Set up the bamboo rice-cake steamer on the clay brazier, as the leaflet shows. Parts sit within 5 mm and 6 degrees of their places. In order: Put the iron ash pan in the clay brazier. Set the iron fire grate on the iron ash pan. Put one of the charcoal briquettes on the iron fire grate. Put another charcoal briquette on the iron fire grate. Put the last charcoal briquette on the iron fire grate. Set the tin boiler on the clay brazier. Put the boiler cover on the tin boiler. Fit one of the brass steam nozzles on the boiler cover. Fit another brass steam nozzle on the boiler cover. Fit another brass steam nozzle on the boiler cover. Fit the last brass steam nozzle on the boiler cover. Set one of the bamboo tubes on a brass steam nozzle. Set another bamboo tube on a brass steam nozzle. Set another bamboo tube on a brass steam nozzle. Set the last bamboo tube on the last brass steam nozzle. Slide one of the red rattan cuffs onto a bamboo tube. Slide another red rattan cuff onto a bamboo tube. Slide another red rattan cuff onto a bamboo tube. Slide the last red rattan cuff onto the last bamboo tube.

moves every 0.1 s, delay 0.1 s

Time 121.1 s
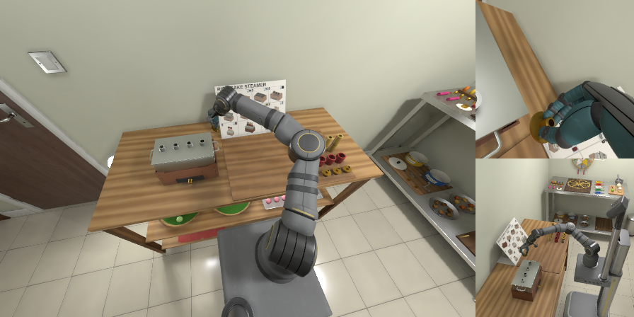C552 R470625399500600499443501582009t513526604i520548606m505548606e546587329

R438482470500488501500e461496502
R439482468500488501500e460496500
R439483467500488500500e457497498
R439484466500488500500e455499496
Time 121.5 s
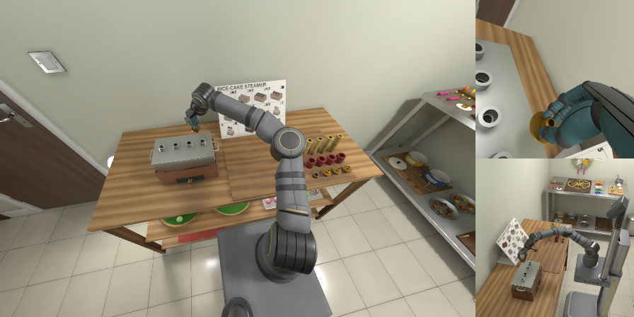C552 R449619391500600500432500573009t513526604i520548606m505548606e533586330

R439486466500488500500e453500493
R440491467500488501500e452503491
R442497468500488501500e453506489
R451506473500490501500e461509491
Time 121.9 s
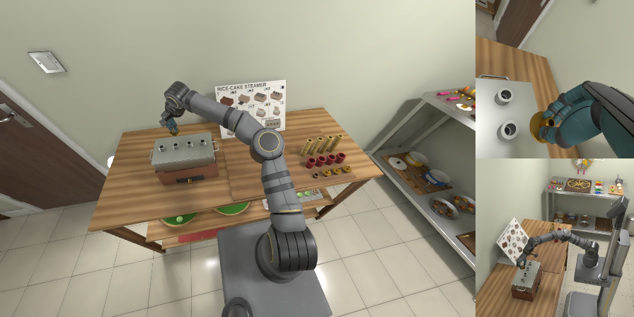C552 R428614380500600500422500563009t513526604i520548606m505548606e517586329

R466515480500493500500e476510494
R481517488
R492512495
hold
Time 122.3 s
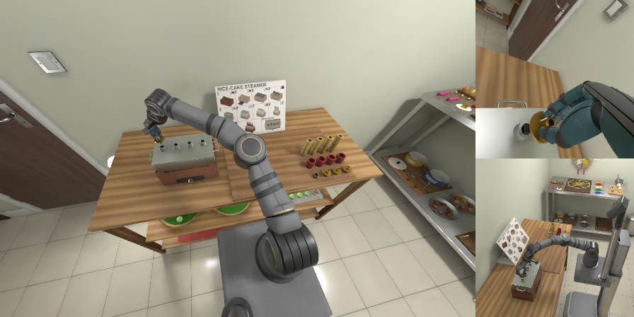C552 R415618372500600499417501555009t513526604i520548606m505548606e507589327

R500501500
hold
hold
hold
hold
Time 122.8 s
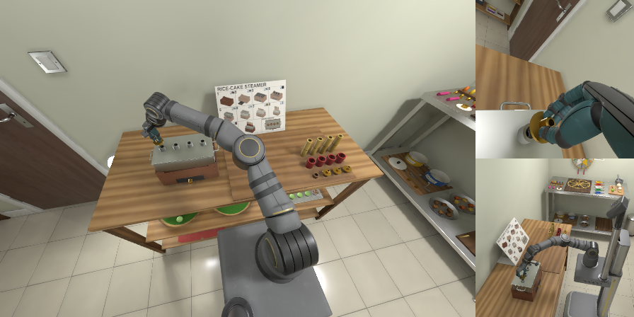C552 R414620372500600499417500555009t513526604i520548606m505548606e506589326

R502499500
R503498500
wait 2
R502499500
hold
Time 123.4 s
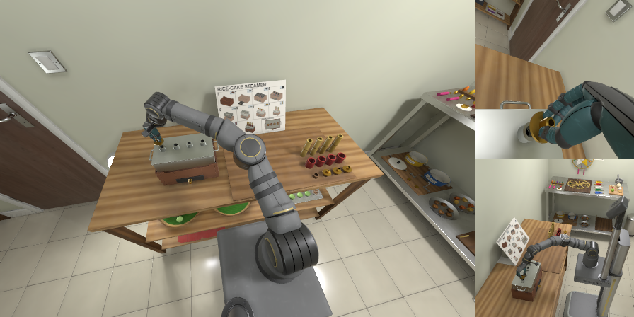C552 R414620372500600499417500555009t513526604i520548606m505548606e507589327

hold
R501503500501500502500
R501507500502500502500i498493498
R501511500502500502500
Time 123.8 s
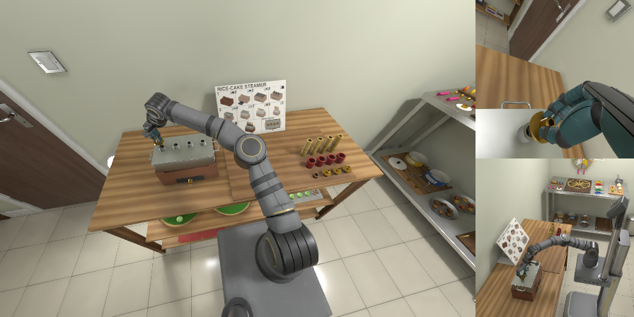C552 R414620372499600500417499555009t513526604i520548606m505548606e508589327

R501513500
R501515500
R501516500
R501512500
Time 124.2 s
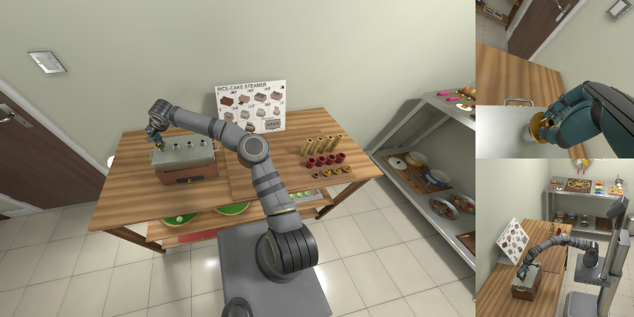C552 R414625372498600502417498555010t513526604i519548606m505548605e510590328

hold
R501502500
hold
hold
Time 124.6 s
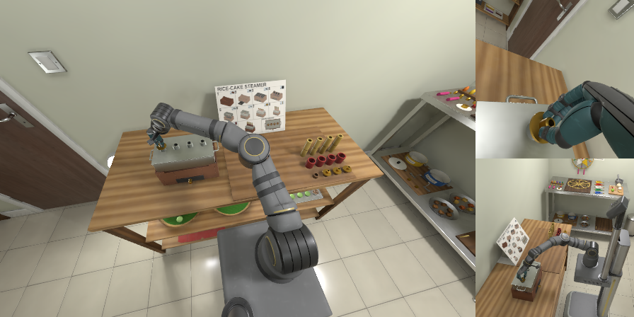C552 R414627372498600502417498555009t513526604i519548606m505548605e511591329

hold
Rt500509498i499495498m500496498
Rt500503499i500498499m500499499
Rt500499500i500501500m500501500
Rt500499500i500502500m500501500
Rt500498500i500502500m500502500
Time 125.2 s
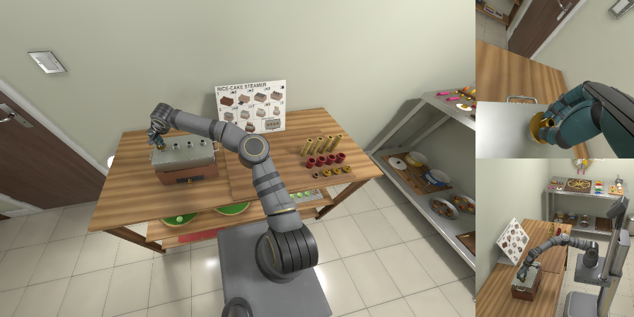C552 R414627372498600502417498555011t513525605i520549606m505549605e510591329

Rt500498500i500503500m500503500
Rt500494500i500507500m500508500
Rt500491500i500512500m500511500
Rt500494500i500510500
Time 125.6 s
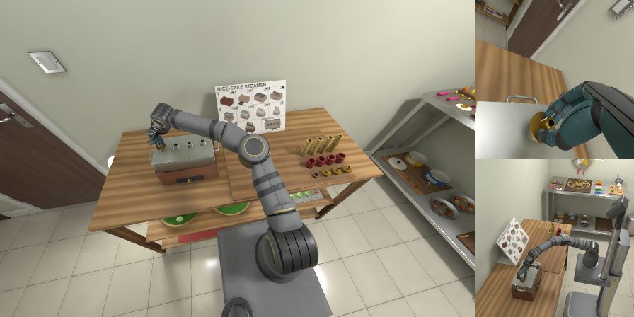C552 R414627372498600502417498555018t512522605i520552606m505553605e510591329

Rt500498500i500506500
hold
hold
R502497500
R503488501
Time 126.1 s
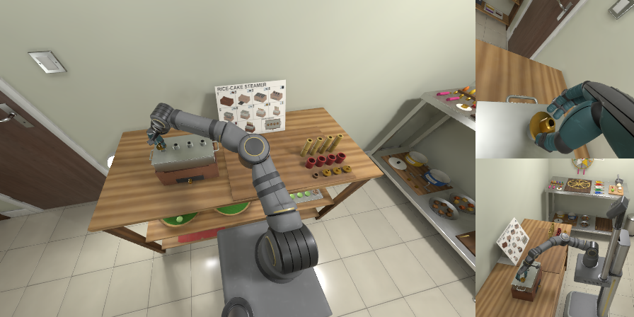C552 R414627372498600502417498555032t512517605i520562606m505562605e510591329

R507478504500501500500
R522476513500503500500e514493501
R538482522500506500500e527494506
R552492531500509500500
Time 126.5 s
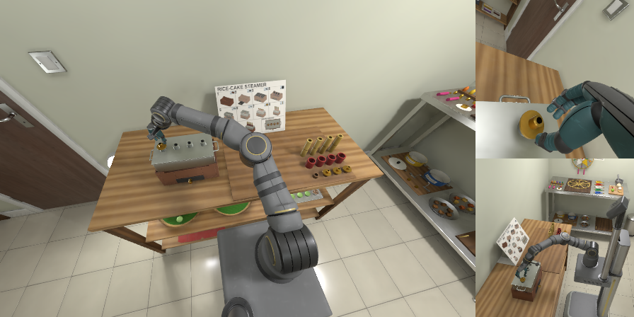C552 R418622374498600502418498557032t512517605i520562606m505562605e512589328

R558500535500510500500
R561507536499511500500
R561510536499511500500e542502504
R562511536499511500500e540504503
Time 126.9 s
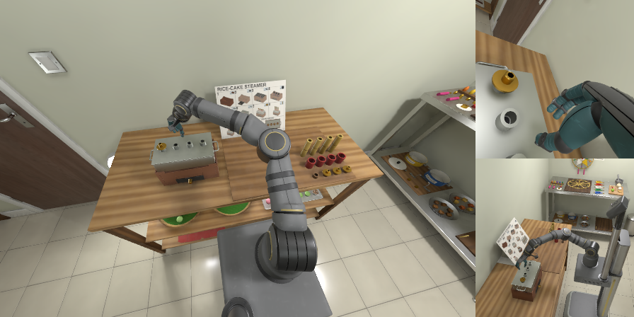C552 R436622385498600502425498566032t512517605i520562606m505562605e525587331

R562511536500510500500e537505502
R562510536500510500500e534505500
R562510535500510500500e532506499
R562511533500511500500e532506497
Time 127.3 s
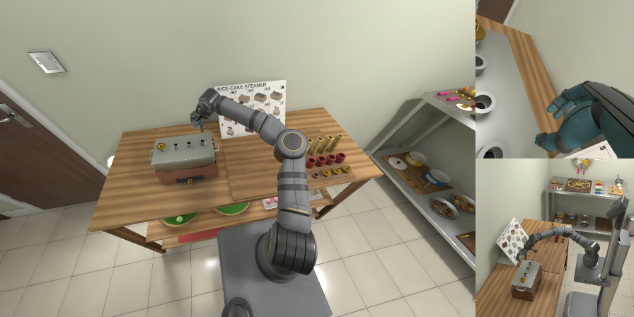C552 R456625397498600502433498574032t512517605i520562606m505562605e537589331

R564511530500511499500e531505496
R566512526500511499500e532504494
R567512523499511499500e533504491
R568512518499512500500e534503489
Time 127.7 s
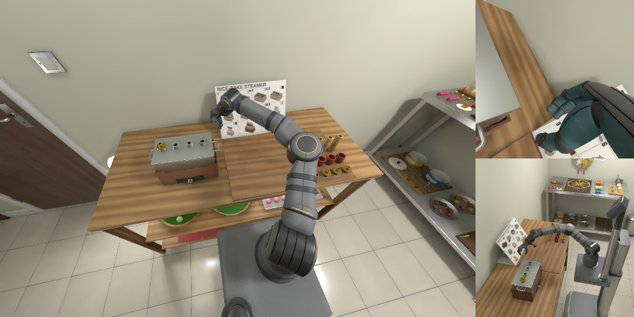C552 R477629407499600502443498582032t512517605i520562606m505562605e548591330

R569512513500512500500e536503486
R570511507500512500500e538501482
R571511502500511500500e538502481
R571511498499511499500e537500477
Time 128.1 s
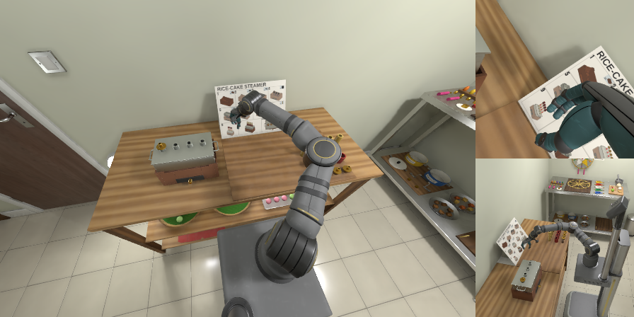C552 R500633410499600501454498589032t512517605i520562606m505562605e560592326

R570512494499511499500e537501474
R569511489500511499500e537501470
R569511485500510500500
R568510481500510500500
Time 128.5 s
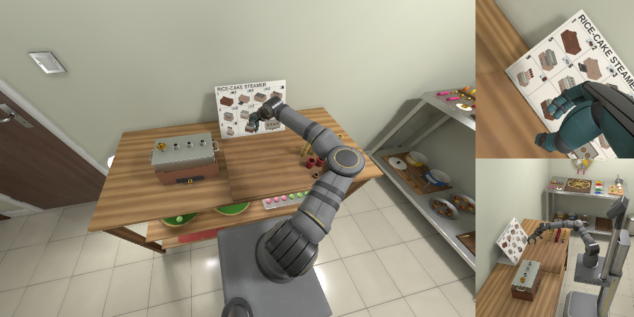C552 R523637408499600501466499594032t512517605i520562606m505562605e572592317

R567510478499510500500
R566510475499510500500e529501460
R565510472499509500500e527503459
R563510469499509500500e525504456
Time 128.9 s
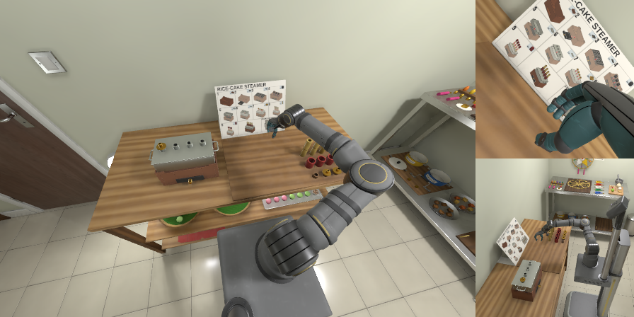C552 R545640401499600501476499597032t512517605i520562606m505562605e583592305

R562509467499509499500e522504455
R562509466499509499500
R562509466499509500500
R561509466500509500500
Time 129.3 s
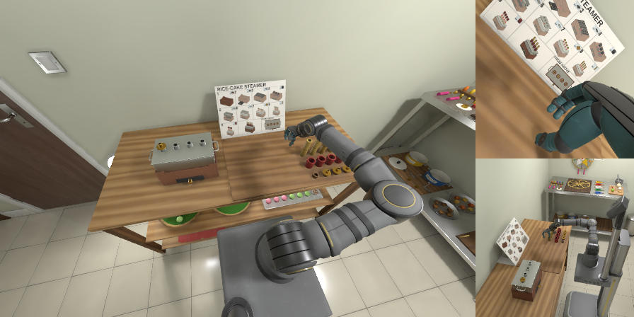C552 R565644390500600501486499599032t512517605i520562606m505562605e591593290

R561509466500509500500e510508458
R561510466499509500500e508511460
R562510466499509500500
R561513466499509499500
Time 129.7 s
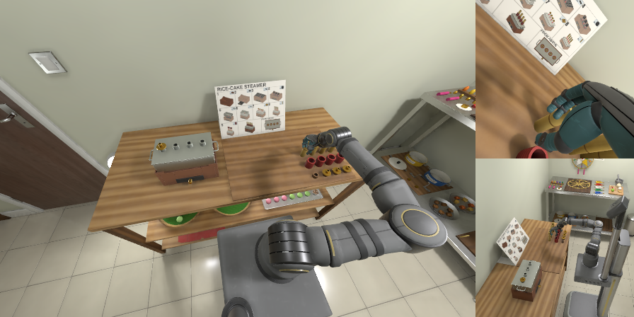C552 R586647379499600501497499600032t512517605i520562606m505562605e594596276

R560515467499508499500
R556521469500508499500
R550526472500507500500e501517477
R537529479500506500500e501518484
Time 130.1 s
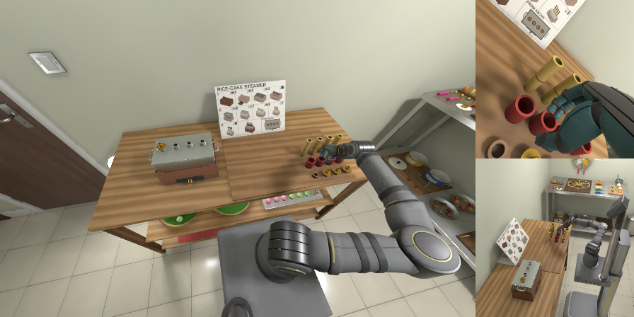C552 R605652368500600500506500600032t512517605i520562606m505562605e595599265

R524528487e501516491
R512520494e501510497
Re501506500
hold
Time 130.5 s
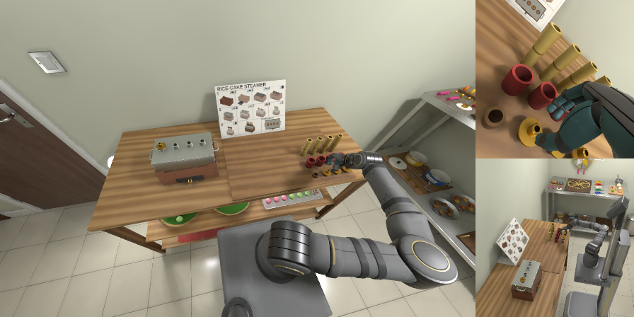C552 R613660363500600500510500600032t512517605i520562606m505562605e595604261

hold
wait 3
R498500500
R498500501
hold
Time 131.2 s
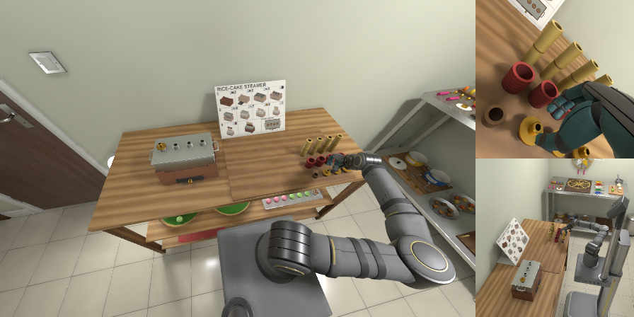C552 R613661363500600500510500599032t512517605i520562606m505562605e595605261

R499500501
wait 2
R499507500
R498514499
R498519499
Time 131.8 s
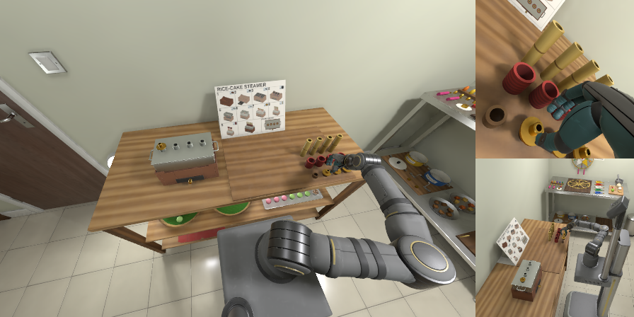C552 R613662363500600500510500599032t512517605i520562606m505562605e595605261

R499519500
R500513500
hold
R500503500
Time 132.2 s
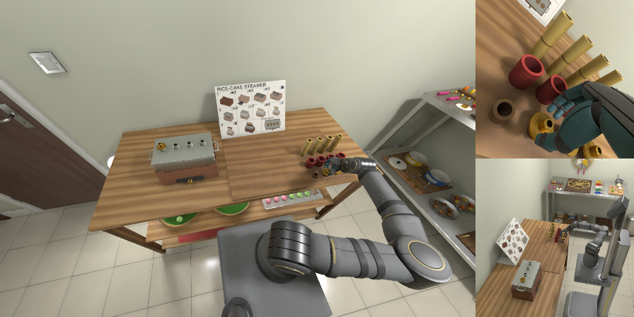C552 R612667363500600500510500599032t512517605i520562606m505562605e596607261

hold
hold
hold
Rt500507500i500493500m500495500
hold
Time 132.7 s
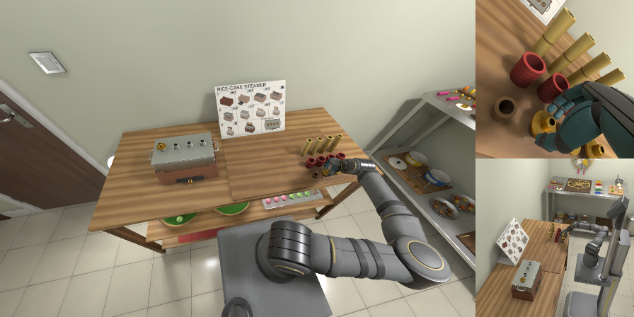C552 R613668363500600500510500599032t512517605i520562606m505562605e596607261

Ri500493500m500495500
Rt500505500i500493500m500494500
Rt500504500i500493500m500494500
Rt500505500i500493500m500494500
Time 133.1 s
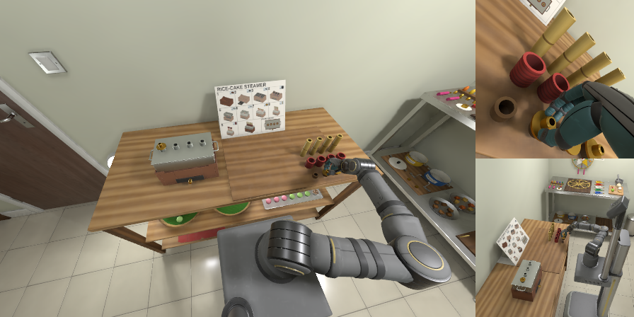C552 R613668363500600500510500599018t513524605i520554606m505556606e596607261

Rt500505500i500492500m500494500
Rt500501500i500498499m500494500
Rt501505499i499496498m500498499
R499500501t501510497i499495497m500498498
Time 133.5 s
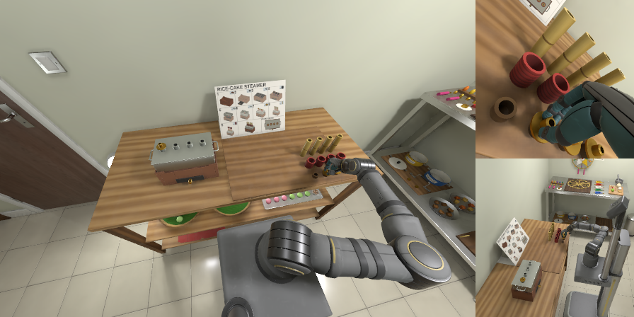C552 R613668363500600501510500599011t512526605i521549607m505550606e596607261

Rt502514495i499493497m500496496
hold
R500494501t501512496m500495498
R500484501t501511497
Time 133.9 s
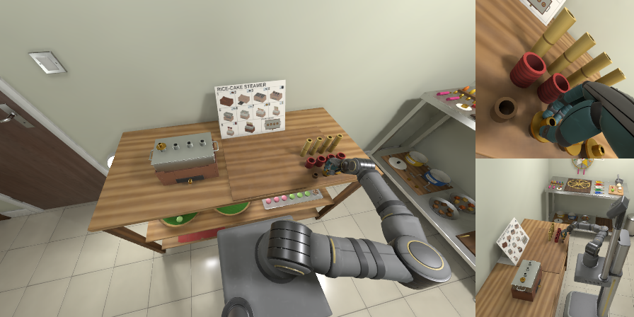C552 R612668363500600500510500599009t513528604i521548606m505551605e596607261

R496473503e499490500
R487465507500498500500e499487503
R475462514500496500500e499485508
R461464523499494500500e499482516
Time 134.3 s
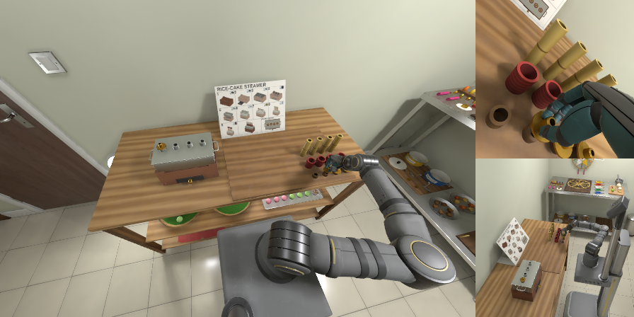C552 R611661364500600501510499600009t513528605i521548605m505551605e595604261

R450470529499492500500e499483524
R443476533500491500500e498484529
R440480535500490500500e497486534
R439484535500490500500e496489536
